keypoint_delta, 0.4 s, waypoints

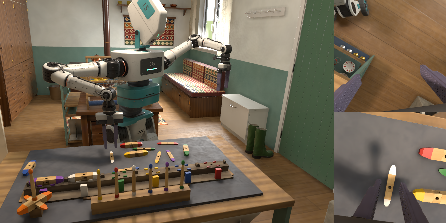R -263 559 1146, 2 100 -7, 96 0 29, 40. L 396 371 1726, 0 100 0, 58 0 81, 128. Base. Camera 630, 1 31 95, 100 -3 0

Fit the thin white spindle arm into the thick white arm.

R499544511501501503502500500 L500500500 B500500500
